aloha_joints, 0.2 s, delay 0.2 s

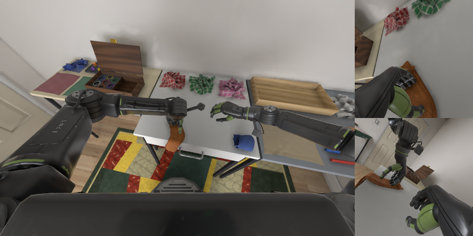R joints 57 69 -86 100 158 -27 -97, 452 -203 851, 22 45 -87, 39 77 50, 24, tips 15 27 124, 21 66 125, 4 66 125, -13 67 122, -27 68 110. L joints 74 15 -98 100 52 -86 105, 421 -6 807, -27 -7 -96, -93 -25 28, 55, tips 15 -11 124, 21 -82 125, 4 -81 125, -13 -82 122, -27 -85 110. Torso joints 400. Base. Head 0 55. Camera 94 -2 1362, 57 0 -82, 0 -100 0
[1.295, 0.268, -1.709, 1.753, 0.909, -1.507, 1.825, 0.58, 0.015, -0.011, 0.124, 0.021, -0.082, 0.125, 0.004, -0.081, 0.125, -0.013, -0.082, 0.122, -0.027, -0.085, 0.110, 1.001, 1.213, -1.499, 1.754, 2.759, -0.467, -1.687, 0.25, 0.015, 0.027, 0.124, 0.021, 0.066, 0.125, 0.004, 0.066, 0.125, -0.013, 0.067, 0.122, -0.027, 0.068, 0.110, 0.400, 0.000, 0.000, 0.000, -0.002, 0.961]

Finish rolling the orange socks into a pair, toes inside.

[1.293, 0.200, -1.684, 1.577, 0.913, -1.478, 1.771, 0.59, 0.015, -0.011, 0.124, 0.021, -0.085, 0.125, 0.004, -0.082, 0.126, -0.012, -0.083, 0.122, -0.027, -0.085, 0.110, 1.003, 1.213, -1.500, 1.754, 2.758, -0.467, -1.686, 0.25, 0.015, 0.027, 0.124, 0.021, 0.065, 0.125, 0.005, 0.066, 0.125, -0.012, 0.067, 0.122, -0.027, 0.069, 0.110, 0.400, 0.000, 0.000, 0.001, -0.004, 0.961]
